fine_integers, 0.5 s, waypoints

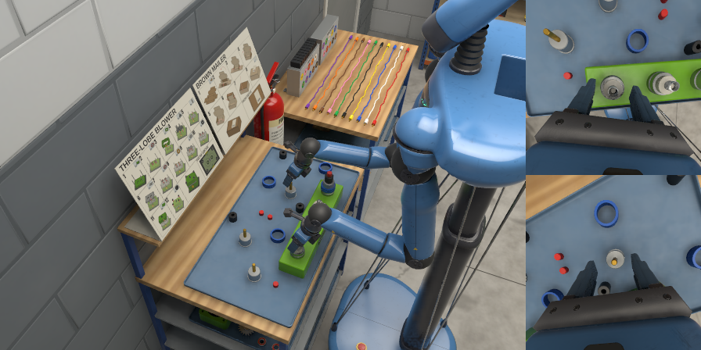R 533 -100 108, 33 -8 -94, -24 -97 0, 62. L 387 206 132, 33 -8 -94, -25 -97 0, 62. Base. Camera 41 1214 1557, 30 -63 -71, -91 -41 -2
53259,-10007,10807,30287,-3749,5388,6179,38655,20587,13215,30287,-3816,5340,6160,0,0,0

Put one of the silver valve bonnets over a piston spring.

53268,-10007,10799,30287,-3748,5385,6179,43924,25832,14985,30791,-1314,5333,6160,-15,13,0
